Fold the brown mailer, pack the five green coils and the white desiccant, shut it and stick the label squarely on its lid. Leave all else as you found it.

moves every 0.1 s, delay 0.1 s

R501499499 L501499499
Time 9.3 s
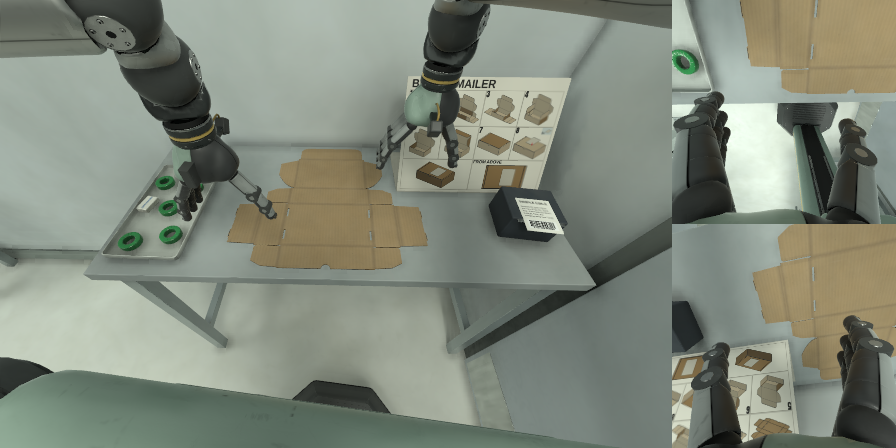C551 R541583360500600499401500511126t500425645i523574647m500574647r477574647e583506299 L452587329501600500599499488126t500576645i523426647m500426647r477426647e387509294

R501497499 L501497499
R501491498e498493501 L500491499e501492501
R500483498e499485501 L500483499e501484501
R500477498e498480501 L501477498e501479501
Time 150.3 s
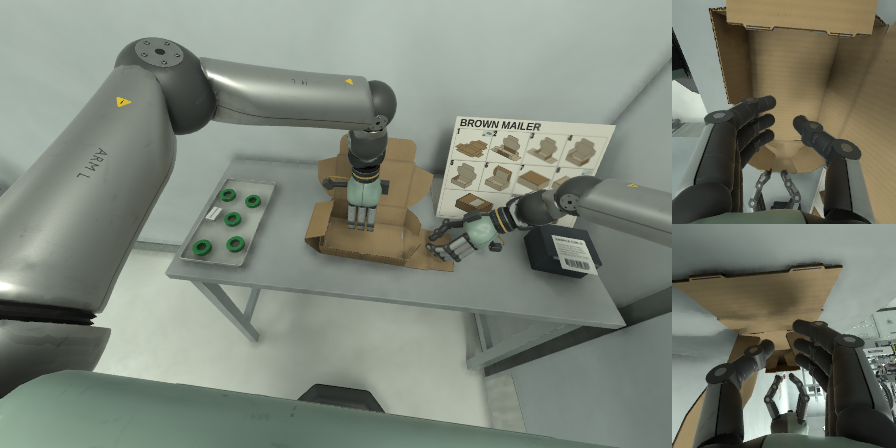C552 R565641347429570508486497401022t500480645i523519646m500519646r477519647e634553272 L518628357505600499519500598020t500520645i523482646m500482647r477482646e450533326

hold
hold
L498499498
L496498497
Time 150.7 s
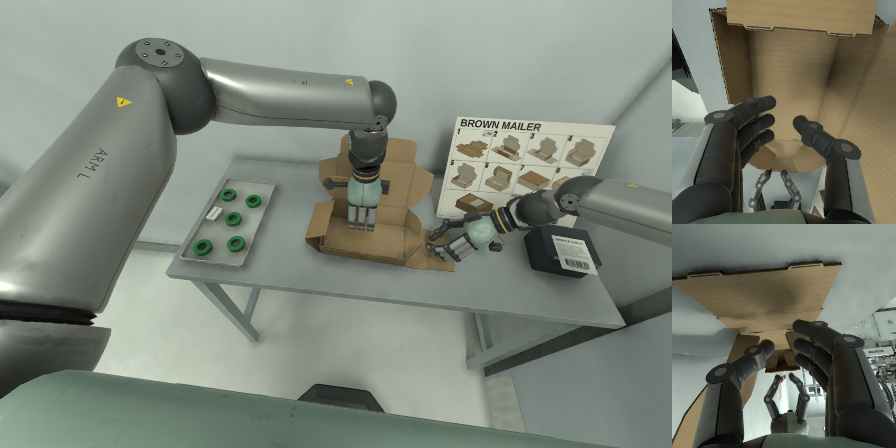C551 R565641347429570508485497401022t500480645i523519646m500519646r477519647e634553272 L518628357505600499520500598020t500520645i523482646m500482647r477482646e450533326

L497498498
hold
hold
Rt500491500i500509500m500509500r500509500
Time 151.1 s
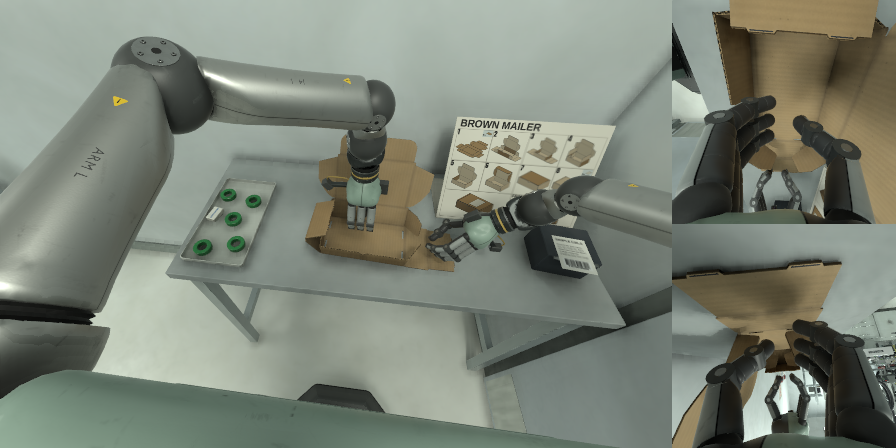C551 R565641347429570508485497401022t500480645i523519646m500519646r477519647e634553272 L518627357505600499520500598020t500520645i523482646m500482647r477482646e450533326

Rt500476501i500512500m500515501r500515501
Rt500472502i500511500m500518503r500518503
Rm500518502r500518502
Rt500478499i500503500m500518500r500518500
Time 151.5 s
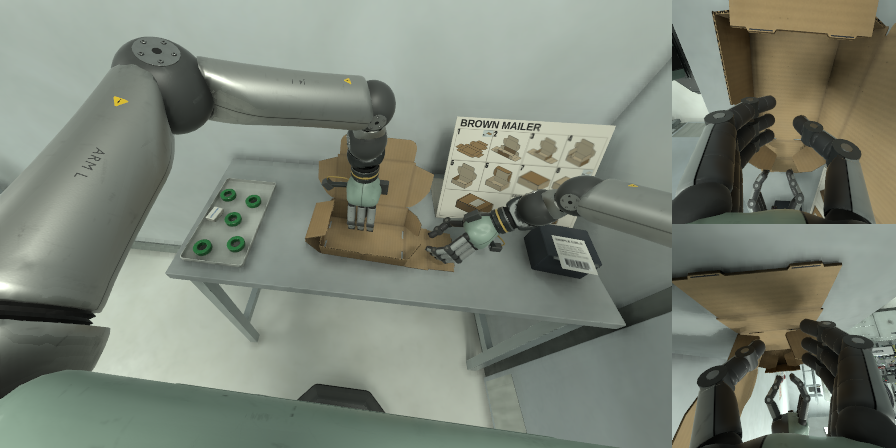C551 R565641347429570508485497401057t500460646i523529647m500534648r477534649e634553272 L518628357505600499520500598020t500520645i523482646m500482647r477482646e450533326

Rt500477497m500519499r500519499
Rt500480497m500519498r500519498
Rt500484497m500519497r500519497
Rt500488498m500519496r500519496
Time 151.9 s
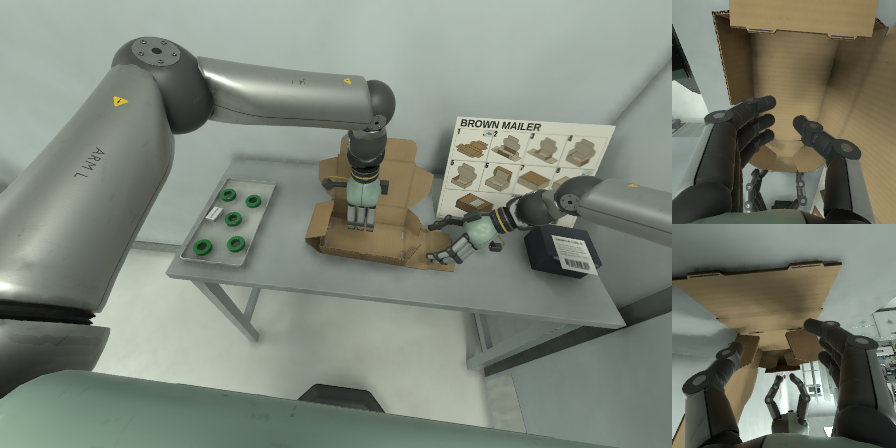C551 R565641347429570508485497401101t500437645i523531647m500555648r477556648e634553272 L518628357505600499520500598020t500520645i523482646m500482647r477482646e450533326

Rt500490498m500518495r500518495
Rt500491498m500518493r500518493
Rt500491498m500517493r500517493
Rt500492497m500513494r500513494
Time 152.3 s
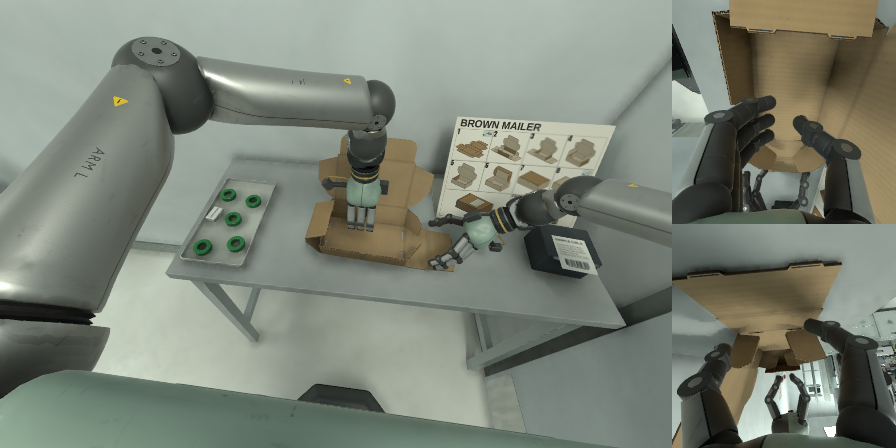C551 R565641347429570508485497401126t500425642i523531647m500579641r477579641e634553272 L518628357505600499520500598020t500520645i523482646m500482647r477482646e450533326

Rt500492497m500509496r500509496
Rt500493497m500507497r500507497
R498498499t500494497m500505498r500505498
Rt500494497m500505498r500505498
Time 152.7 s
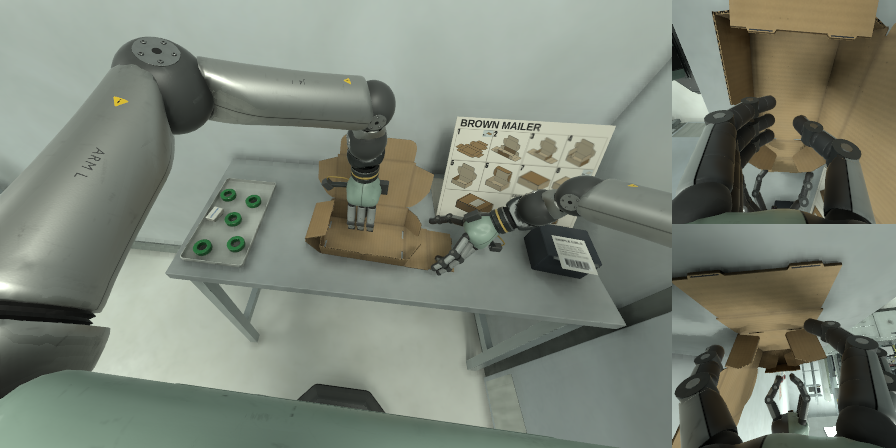C551 R565641347429570508485497401126t500418640i523531647m500589637r477589637e634553272 L518628357505600499520500598020t500520645i523482646m500482647r477482646e450533326

Rt500494497m500505498r500505498
Rm500505497r500505497
Rt500496498m500505497r500505497
Rt500496498m500505497r500506496 L499507501
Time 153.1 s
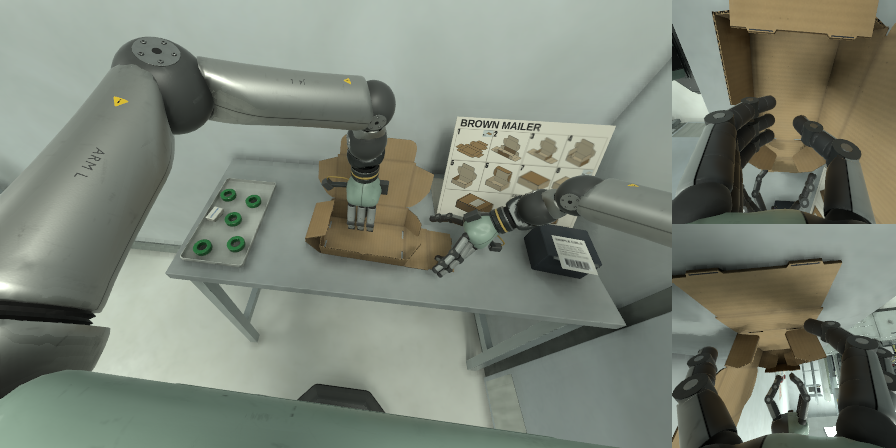C551 R564640347429570508485497401126t500412637i523531647m500595634r477595634e634553272 L518628357505600499520500598020t500520645i523482646m500482647r477482646e450533326

Rt500496498 L500521504500499500500
Rt500496497m500504497r500505496 L501531504
Rt500497498m500504497r500503498 L500532503500499501500
Rm500504497 L499529501
